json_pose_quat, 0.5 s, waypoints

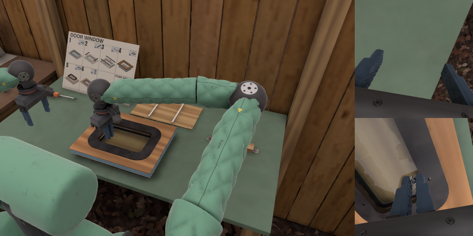R 596 81 100, 0 0 -100, -91 41 0, 8. L 642 397 121, 0 0 -100, -98 22 0, 88. Base. Camera -175 -299 870, 76 11 -64, 14 -99 1
{"right": {"position": [0.596, 0.081, 0.100], "rotation": [0.002, 0.545, -0.838, 0.001], "gripper": 0.008}, "left": {"position": [0.642, 0.397, 0.121], "rotation": [0.002, 0.625, -0.781, -0.001], "gripper": 0.088}, "base": [0.000, 0.000, 0.000]}

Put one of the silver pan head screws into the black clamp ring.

{"right": {"position": [0.587, 0.109, 0.092], "rotation": [0.003, 0.574, -0.819, 0.002], "gripper": 0.000}, "left": {"position": [0.642, 0.395, 0.122], "rotation": [0.001, 0.625, -0.781, -0.002]}, "base": [0.000, 0.000, 0.001]}
